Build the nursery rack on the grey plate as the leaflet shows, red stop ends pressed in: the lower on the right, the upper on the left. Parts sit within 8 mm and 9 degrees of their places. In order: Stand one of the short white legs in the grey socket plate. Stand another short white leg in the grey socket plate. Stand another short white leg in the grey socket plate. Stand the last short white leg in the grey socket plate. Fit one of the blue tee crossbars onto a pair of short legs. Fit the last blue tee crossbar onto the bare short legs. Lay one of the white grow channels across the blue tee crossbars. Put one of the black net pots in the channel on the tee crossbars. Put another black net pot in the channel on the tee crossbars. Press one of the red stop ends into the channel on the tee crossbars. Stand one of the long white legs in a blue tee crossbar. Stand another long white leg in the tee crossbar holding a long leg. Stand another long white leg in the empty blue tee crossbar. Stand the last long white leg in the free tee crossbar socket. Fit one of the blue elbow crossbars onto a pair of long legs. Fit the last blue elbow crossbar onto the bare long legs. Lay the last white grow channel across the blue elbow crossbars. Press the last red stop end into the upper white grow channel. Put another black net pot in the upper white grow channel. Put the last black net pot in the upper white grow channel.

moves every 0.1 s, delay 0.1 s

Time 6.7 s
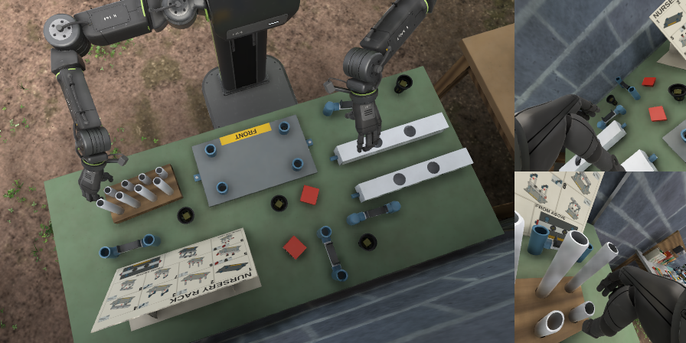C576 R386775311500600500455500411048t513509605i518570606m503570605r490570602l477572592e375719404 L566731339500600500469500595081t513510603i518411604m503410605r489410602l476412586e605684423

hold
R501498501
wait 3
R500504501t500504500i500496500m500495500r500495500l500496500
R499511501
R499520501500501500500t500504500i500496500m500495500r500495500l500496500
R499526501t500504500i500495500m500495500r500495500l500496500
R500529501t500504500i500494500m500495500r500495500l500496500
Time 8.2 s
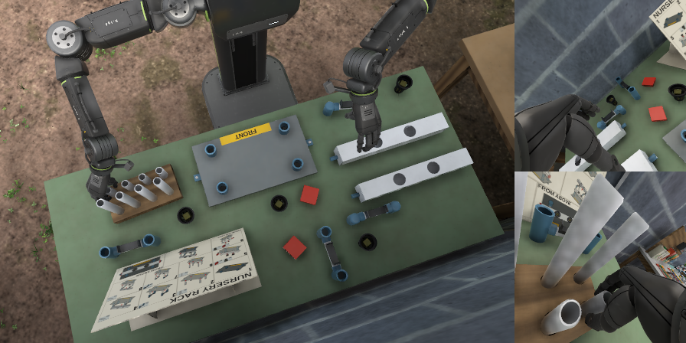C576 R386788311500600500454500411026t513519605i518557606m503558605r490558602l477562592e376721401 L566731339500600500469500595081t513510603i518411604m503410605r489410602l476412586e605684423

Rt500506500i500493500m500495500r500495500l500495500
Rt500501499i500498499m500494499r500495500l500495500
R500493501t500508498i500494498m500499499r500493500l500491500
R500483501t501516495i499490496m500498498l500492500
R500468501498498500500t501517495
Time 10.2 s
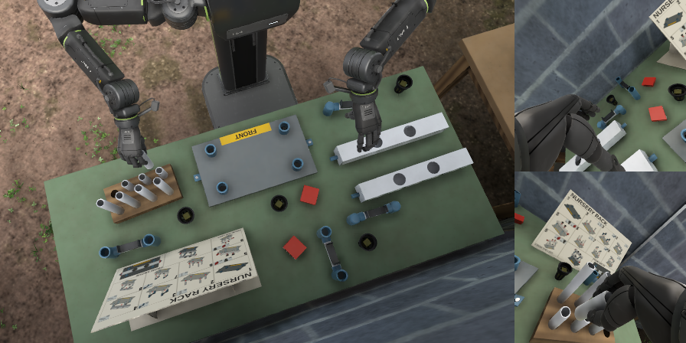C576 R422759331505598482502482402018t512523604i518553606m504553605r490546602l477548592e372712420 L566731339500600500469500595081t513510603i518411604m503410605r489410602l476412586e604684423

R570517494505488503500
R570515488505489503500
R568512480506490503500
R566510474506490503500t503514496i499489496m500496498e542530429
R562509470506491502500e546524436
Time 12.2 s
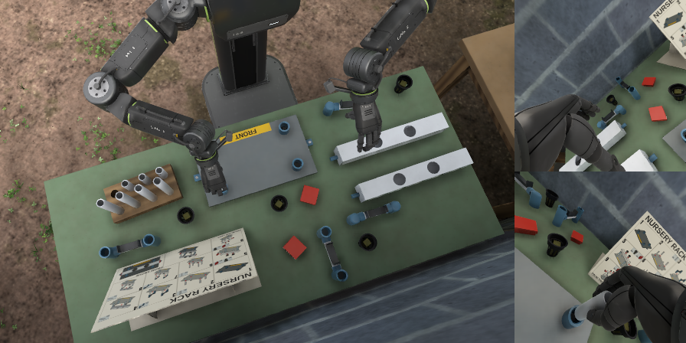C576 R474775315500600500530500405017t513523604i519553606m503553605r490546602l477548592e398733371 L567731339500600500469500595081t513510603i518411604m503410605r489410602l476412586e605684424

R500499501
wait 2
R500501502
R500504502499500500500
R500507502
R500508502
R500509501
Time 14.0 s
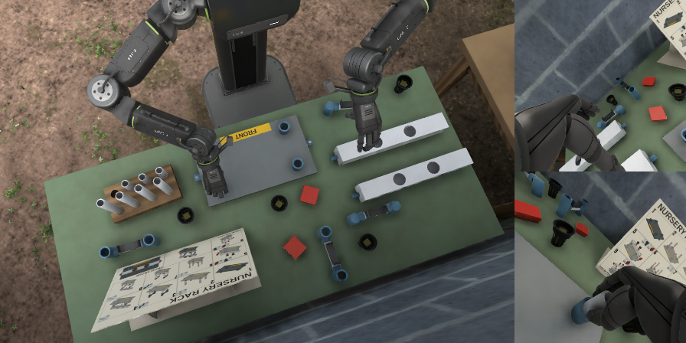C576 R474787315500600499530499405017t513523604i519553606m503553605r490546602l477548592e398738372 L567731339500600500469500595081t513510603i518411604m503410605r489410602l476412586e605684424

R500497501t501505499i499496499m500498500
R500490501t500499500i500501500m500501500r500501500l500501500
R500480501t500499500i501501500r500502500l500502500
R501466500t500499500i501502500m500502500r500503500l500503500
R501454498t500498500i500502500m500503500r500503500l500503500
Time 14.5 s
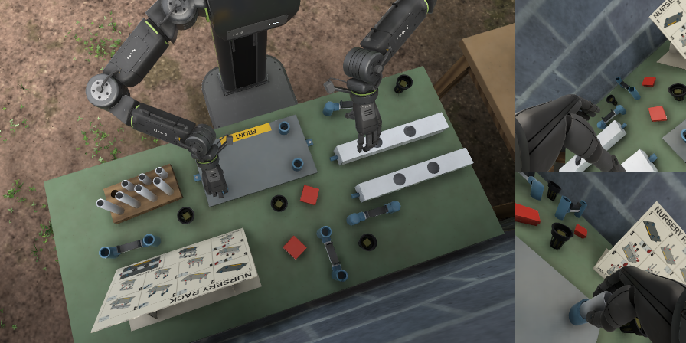C576 R474783315500600499530499405021t513521605i519555606m503554605r490548602l477549592e398737372 L567731339500600500469500595081t513510603i518411604m503410605r489410602l476412586e605684424

R503447489t500495500i500506500m500506500r500507500l500507500e508482490
R504445478t500491500i499511500m500510500r500515500l500514500e514479485
R505448466t500489500i499513499m500512500r500519500l499516501e520475481
R504452459t500492500l500515500e523472480
R503455458500499500500m500505500r500508500e524472481
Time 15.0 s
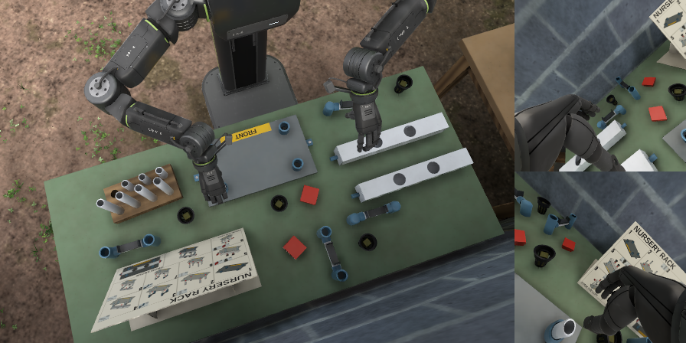C576 R475762307500600499530499405043t513511605i518567606m503566605r490565603l476566593e401730367 L567731339500600500469500595081t513510603i518411604m503410605r489410602l476412586e605684424

R502458461l501504499e523472484 Le500500500
R501467469e519476488
R501478477e516482491
R500488487e509490495
Re505498497
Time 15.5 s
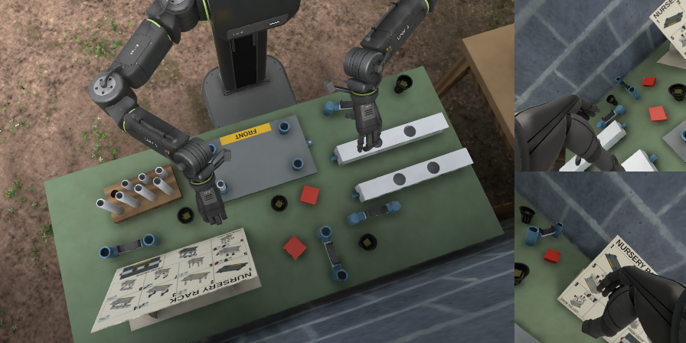C576 R476748293500600500531500405049t513508605i518570605m503569605r490570603l477572592e409719362 L567731339500600500469500595081t513510603i518411604m503410605r489410602l476412586e605684424

hold
hold
hold
hold
B500501497
B502505490
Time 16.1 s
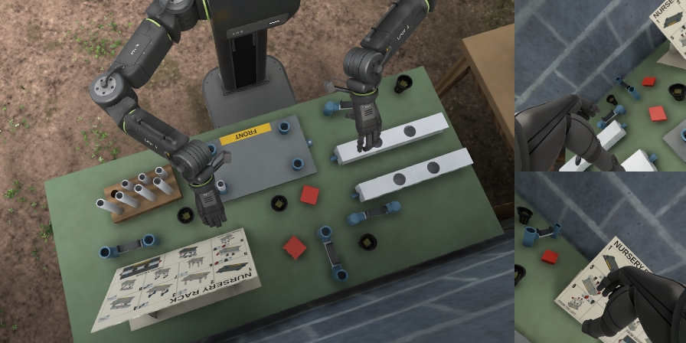C576 R476748292500600499531499405049t513508605i518570605m503569605r490570603l477572592e410718361 L567731339500600500469500595081t513510603i518411604m503410605r489410602l476412586e605683424

B503511478
B505517466
B507522456
B509526447
B510530438
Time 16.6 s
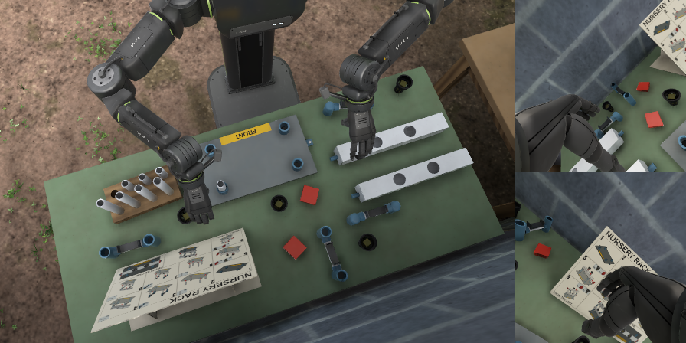C576 R466748294500600499522499402049t513508605i518570605m503569605r490570603l477572592e408718369 L562731333500600500478500598081t513510603i518411604m503410605r489410602l476412586e608683413

B512533431
B513536426
B514538422
B514539420
B514538420
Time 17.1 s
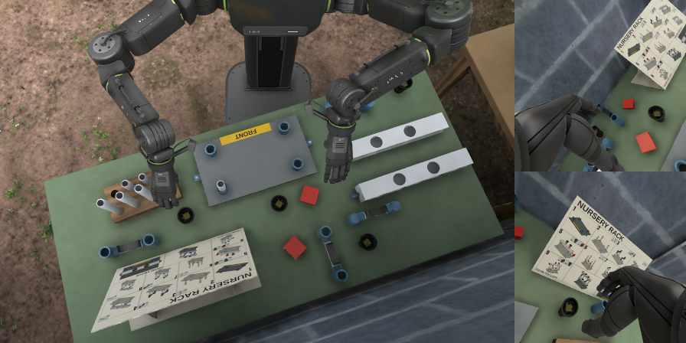C576 R444748304500600499496499400049t513508605i518570605m503569605r490570603l477572592e406718392 L546731318500600500504500600081t513510603i518411604m503410605r489410602l476412586e610683383

B513537423
B513536426
B512533431
B511530437
B509526446
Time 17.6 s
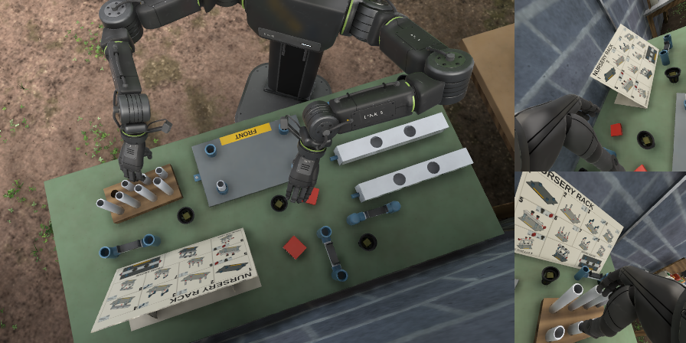C576 R423748322499600499468499405049t513508605i518570605m503569605r490570603l477572592e411718417 L524731307500600500532500595081t513510603i518411604m503410605r489410602l476412586e605683352

B507522455
B505517466
B503511477
B501505489
hold
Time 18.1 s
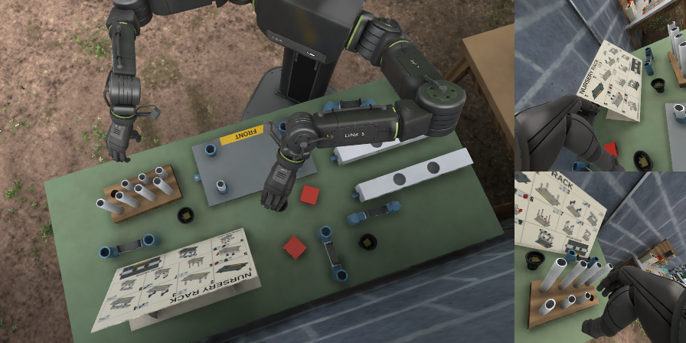C576 R414748334499600500454499411049t513508605i518570605m503569605r490570603l477572592e417718430 L512731303500600500546500589081t513510603i518411604m503410605r489410602l476412586e598683335

hold
hold
hold
R498505496
R495512492
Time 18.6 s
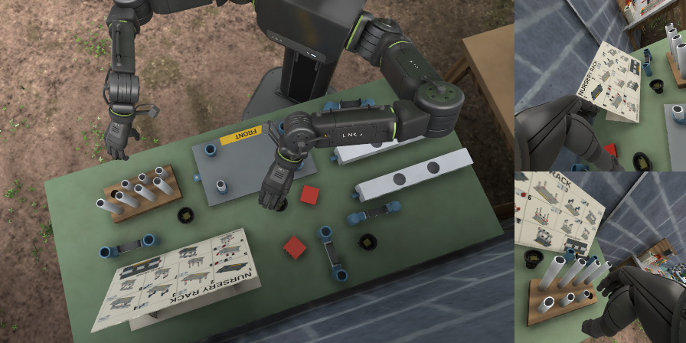C576 R413748335499600500454499411049t513508605i518570605m503569605r490570603l477572592e417718430 L511731303500600500546500589081t513510603i518411604m503410605r489410602l476412586e598683335

R490524485
R485534479
R479538472
R475539467500499500500
R474538466
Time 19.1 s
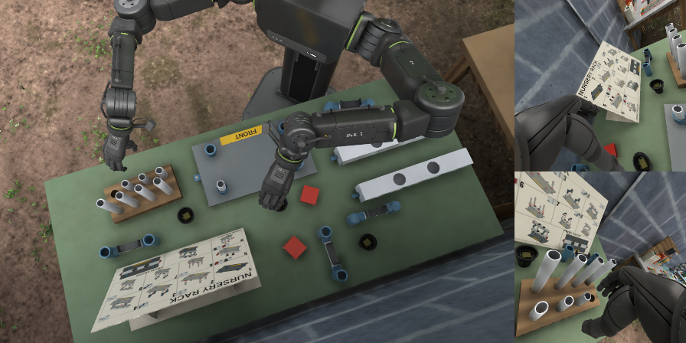C576 R408758328500600500454500411049t513508605i518570605m503569605r490570603l477572592e419722424 L511731303500600500546500589081t513510603i518411604m503410605r489410602l476412586e598683335

R478537470
R485534479
R491527487
R496517495
R499508499
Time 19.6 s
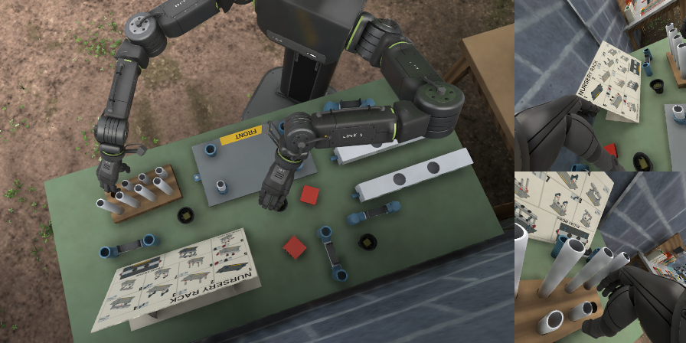C576 R400773317500600500455501411049t513508605i518570605m503569605r490570603l477572592e425728411 L511731303500600500546500589081t513510603i518411604m503410605r489410602l476412586e598683335

hold
R501500501
hold
hold
R501505501t500505500i500495500m500495500r500495500l500495500
R500511501
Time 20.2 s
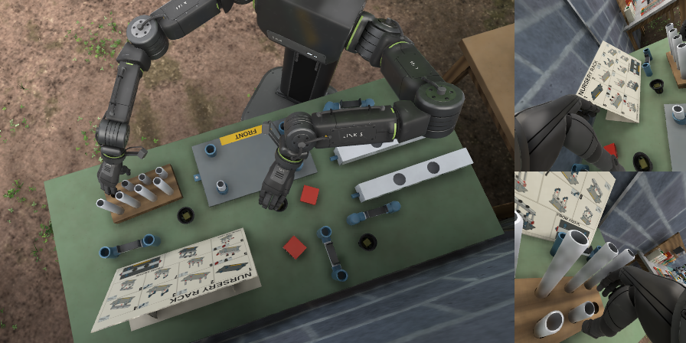C576 R399775316500600500455500411049t513508605i518570605m503569605r490570603l477572592e426730411 L511731303500600500546500589081t513510603i518411604m503410605r489410602l476412586e598683335

R500519501t500505500i500495500m500495500r500495500
R500525501t499504500i500495500m500494500r500494500l500496500e504508495
R501529501t499504500i500495500m500495500r500494500l500496500
R501528501t500504500i500495500m500494500r500494500l500496500
R501519501t500505500i500495500m500494500r500494500l500496500
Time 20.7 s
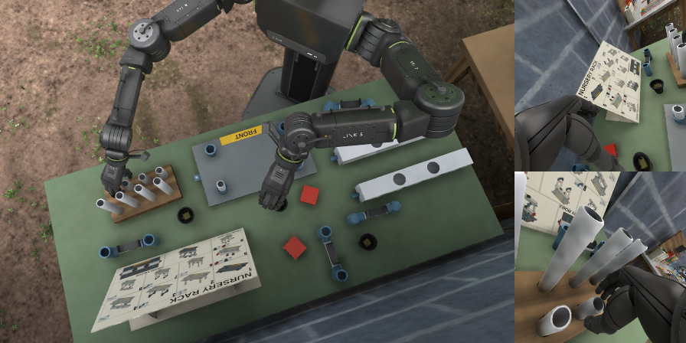C576 R399783316500600500455500411034t512515605i518562605m503561606r490561603l477565592e427732410 L511731303500600500546500589081t513510603i518411604m503410605r489410602l476412586e598683335

R501510501t500505500i500495500m500494500r500494500l500496500
Rt500505500i500495500m500494500r500494500l500495500
Rt500506500i500495500m500494500r500494500l500495500
Rt500506500i500495500m500494500r500494499l500495500
Rt500501499i500497500m500500499r500494499l500494500
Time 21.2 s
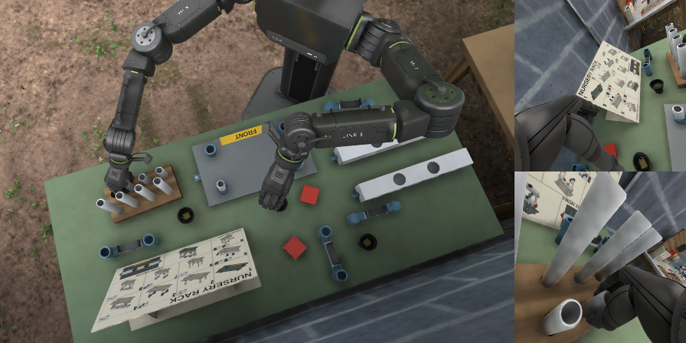C576 R399788316500600500455500411021t513521605i518555605m503553606r490552603l477558592e427735409 L511731303500600500546500589081t513510603i518411604m503410605r489410602l476412586e598683335

R501494501t500509497i500497499m500497498r500497500l500493500
R501484501t501517495i499494498m501495498
R501472503t502522493i499491497m501493498
R502464506t502517495i499492497
R507462516500499500500i500491497m500493497
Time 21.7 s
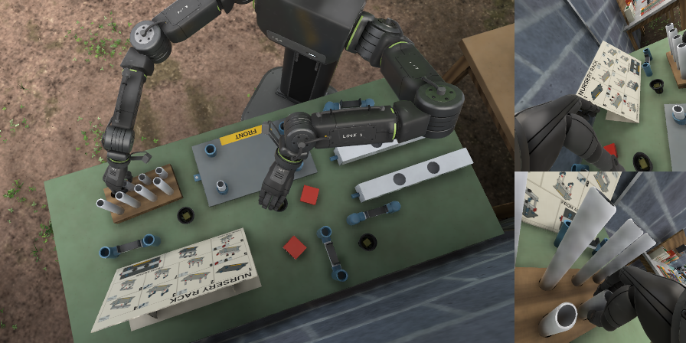C576 R399784316500600500455500411018t513523604i518555605m503553606r490548602l476550592e427733410 L511731303500600500546500589081t513510603i518411604m503410605r489410602l476412586e598683335

R512465530500498500500
R519470543500497500500t501516495i499490497
R526476552501495499500t501518494i499489496m500492496e478488554
R536481553501494499500
R546485548501492499500
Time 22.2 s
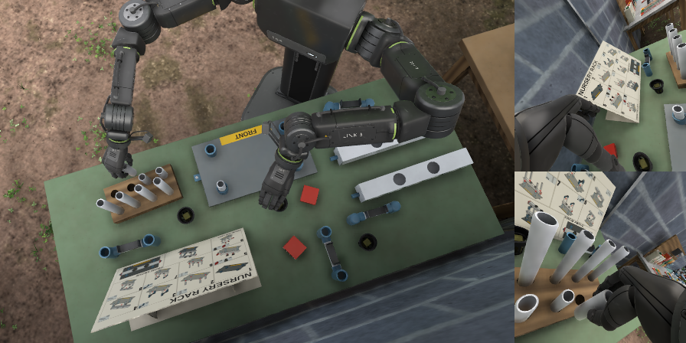C576 R404771328499600499457499410018t513524604i518555605m503553606r490548602l476549592e419728425 L511731303500600500546500589081t513510603i518411604m503410605r489410602l476412586e598683335

R555489540501490499500m501493497
R561491532501489499500
R566494526501487499500
R569497521501486499500
R570501516501485499500
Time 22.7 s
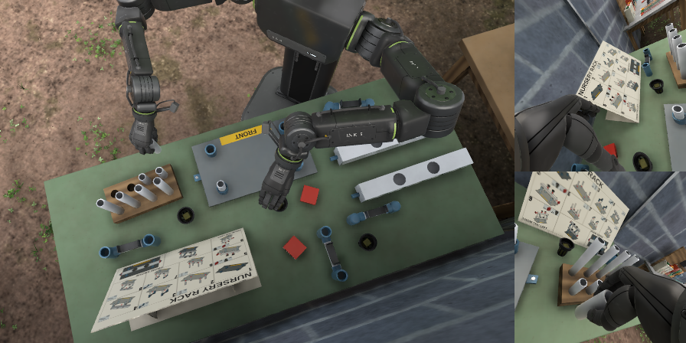C576 R426766344499600500470499405017t513523604i518554605m503553605r490548602l476549592e415726440 L511731303500600500546500589081t513510603i518411604m503410605r489410602l476412586e598683335

R571506511501483499500e502503488
R568511506500482499500e503505483
R564515502500482499500e505507477
R553519500500484499500e506509477
R538520499500487499500
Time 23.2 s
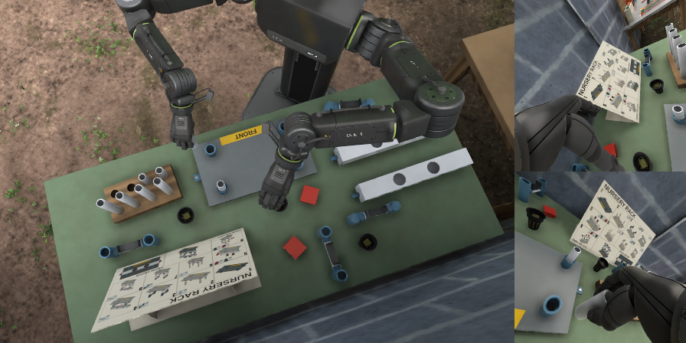C576 R454769348499600500493500400017t513523604i518554605m503553605r490548602l476549592e416727436 L511731303500600500546500589081t513510603i518411604m503410605r489410602l476412586e598683335

R522517500500492500500
Rt499512497i499493498m501494498
R504504501500498500500
hold
Ri500493498
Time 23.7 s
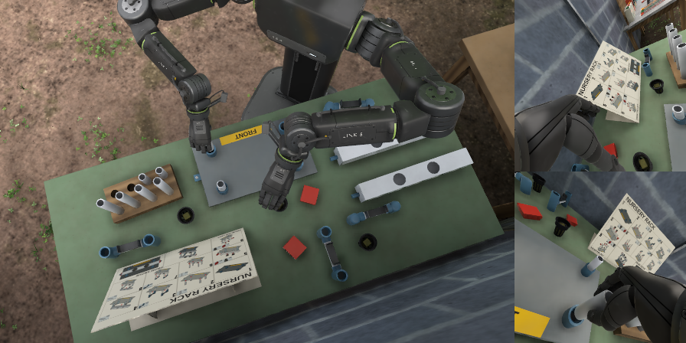C576 R464775347500600500505500400018t512523604i517554605m503553606r490548602l476549592e417730432 L511731303500600500546500589081t513510603i518411604m503410605r489410602l476412586e598683335

hold
hold
R500502501499500501500
R499504501
R499507501498500501500
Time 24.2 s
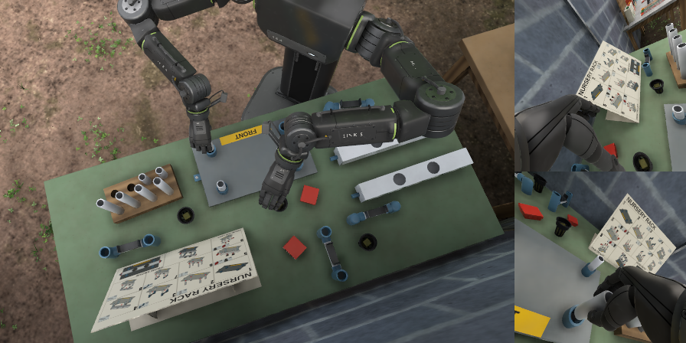C576 R464775347500600500505500400018t512523605i518554605m504553606r490548602l476549592e417730432 L511731303500600500546500589081t513510603i518411604m503410605r489410602l476412586e598683335

R500509501499500501500t502513496
R501511501
R501511501
R501514500
R500517501
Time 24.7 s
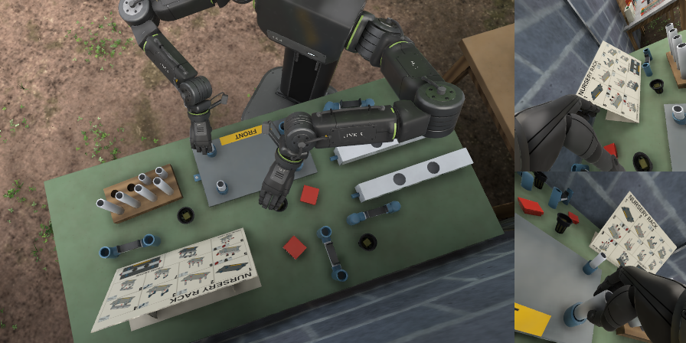C576 R463779347498600499505499400018t513523604i518554605m504553606r490548602l476549592e417732432 L511731303500600500546500589081t513510603i518411604m503410605r489410602l476412586e598683335

R500519501
R500519501
R501514501
hold
hold
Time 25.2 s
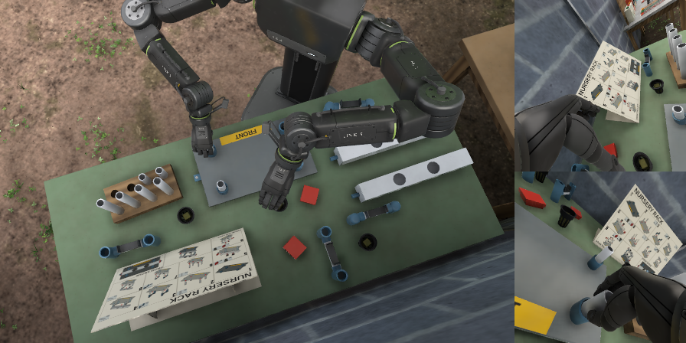C576 R463787347498600499505499400018t513523604i518554605m504553606r490548602l476549592e418736432 L511731303500600500546500589081t513510603i518411604m503410605r489410602l476412586e598683335

hold
Rt501511497i500494498m500495498
R500498500t500504499i500498499m500498499
R500490500t500499500i500501500m500501500r500501500l500501500
R500481501t500499500i500502500m500502500r500502500l500502500
R500470501500501500500t500498500i500502500m500502500r500503500l500503500
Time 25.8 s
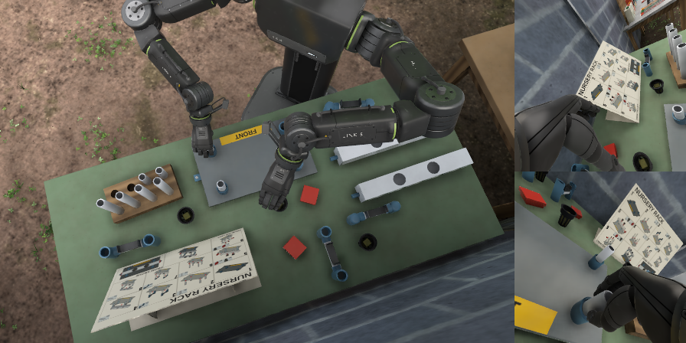C576 R463786347498600499505499400020t513522604i518555605m503553606r490548602l476550592e418736432 L511731303500600500546500589081t513510603i518411604m503410605r489410602l476412586e598683335

R498465500500502500500t500498500i500503500m500502500r500503500l500503500
R490467498500504500500t500495500i500505500m500507500r500507500l500507500
R479474495500507500500t500490500i500511501m500513500r500515500l500514500
R464483491500510500500t500490500i500511500m500513499l501516500e497489506
R451491488500513499500r500512500l500513500e497491508
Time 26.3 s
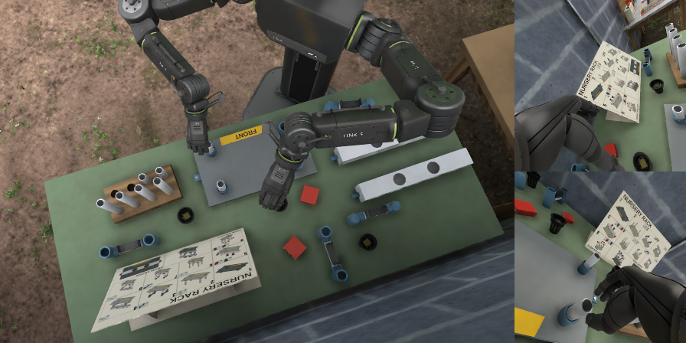C576 R460774347498600499501499400032t513516604i518561605m503561606r489556603l476558592e417731433 L511731303500600500546500589081t513510603i518411604m503410605r489410602l476412586e598683335

R443496484500515499500m500504500r500508500l501507499
R440498480500516500500i499501500
R441498475500516500500
R443498471500516500500l500501500
R445498466500516500500
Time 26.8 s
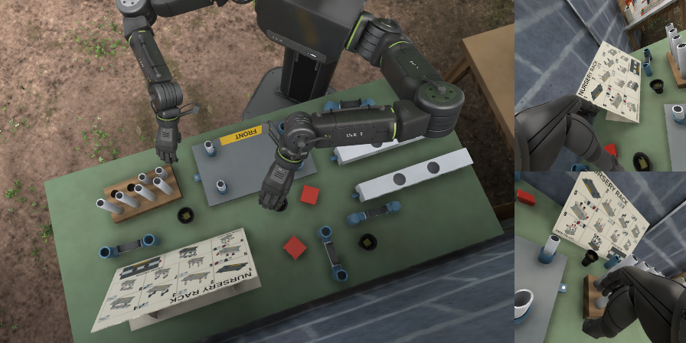C576 R437772339500600500480499402048t513509604i518569605m503570606r489570603l477571591e416728434 L511731303500600500546500589081t513510603i518411604m503410605r489410602l476412586e598683335

R447497464500516500500
R454499465500515500500e511498467
R461502469500513501500
R473507477500510501500
R483512486500507501500
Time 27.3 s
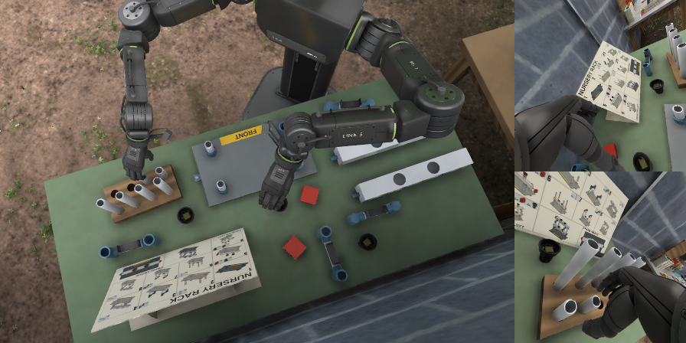C576 R416772325501600501460501408048t513509604i517569605m503570606r489570603l477572592e420728422 L511731303500600500546500589081t513510603i518411604m503410605r489410602l476412586e598683335

R493510493499504501500
hold
hold
hold
hold
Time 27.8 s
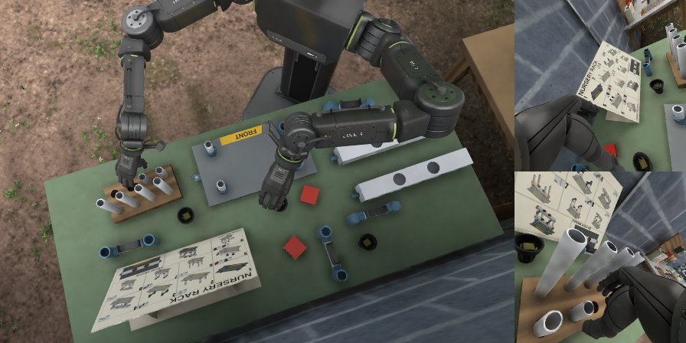C576 R412775321500600500454500411048t513509604i517569605m503570606r489570603l477572592e422729418 L511731303500600500546500589081t513510603i518411604m503410605r489410602l476412586e598683335

R501505500t500506500i500495500m500495500r500495500l500494500
R502511500
R501519501i500495500m500495500r500495500l500495500
R501525501t500504500i500495500m500494500r500494500l500495500
R501529501t500504500i500496500m500494500r500494500l500495500
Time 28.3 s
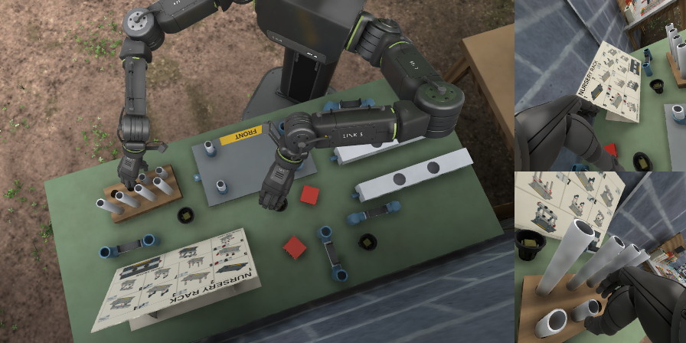C576 R412779321500600500454500411038t513514604i517564605m503565606r489565603l477566592e422731418 L511731303500600500546500589081t513510603i518411604m503410605r489410602l476412586e598683335

R501528501i500495500m500494500r500494499l500495500
R501520501t500504500i500496500m500494499r500494499l500495500
Rt500504500i500496500m500494500r500494500l500495500
Rt500504500i500496500m500495500l500495500
Rt500504500i500496500m500495500r500495500l500495500
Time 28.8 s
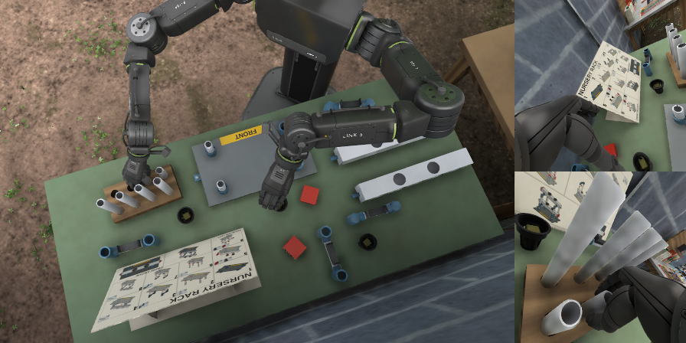C576 R412788321500600500454500411024t513520604i517557605m503556605r489555602l477558592e423735417 L511731303500600500546500589081t513510603i518411604m503410605r489410602l476412586e598683335

Rt500504500i500496500m500495500r500495500l500495500
Rt500499500i500496500m500499500r500495500l500495500
R501494501t500504499i500499500m500499499l500496500
R501485501t501512497i500496499m500497498
R501470501500499500500t502520494i500493497m500495498
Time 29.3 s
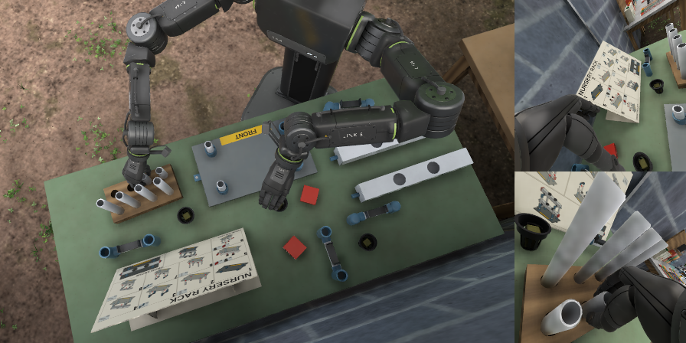C576 R412788321500600500454500411021t513520605i517554606m503553605r489549602l477551592e423735417 L511731303500600500546500589081t513510603i518411604m503410605r489410602l476412586e598683335

R501455501500496500500t502520494i500491497m500494498e496478501
R504445503500494500500t501519494i500489496m500493497r500499500l500499500e495475503
R508443507500491500500m501492497
R515448512500490500500
R521456517500490500500i499489497
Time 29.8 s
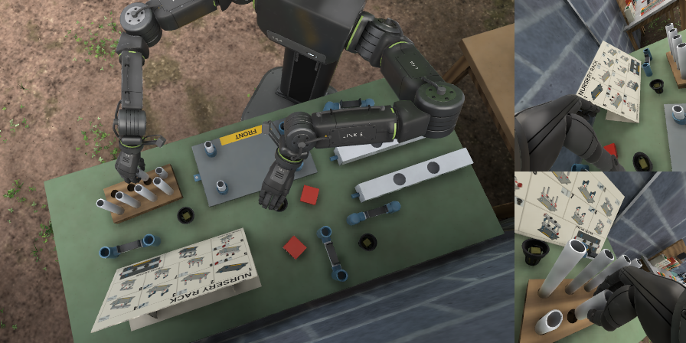C576 R413769322500600500461500408018t513524604i518555605m503553605r489548602l477549592e421727419 L511731303500600500546500589081t513510603i518411604m503410605r489410602l476412586e598683335

R528467522500491500500
R535477527500491500500
R542487532501490500500
R549496536501488500500
R555501537501487500500e494498522
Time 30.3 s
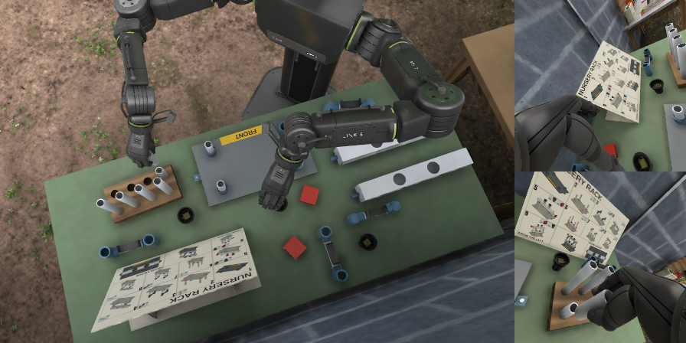C576 R427757332499600500474499403018t513524604i518555605m504553606r490548602l477549592e418723427 L511731303500600500546500589081t513510603i518411604m503410605r489410602l476412586e598683335

R559504535500487499500
R563504530500487499500
R566505524501487499500
R569504517501486499500
R570503511501486499500
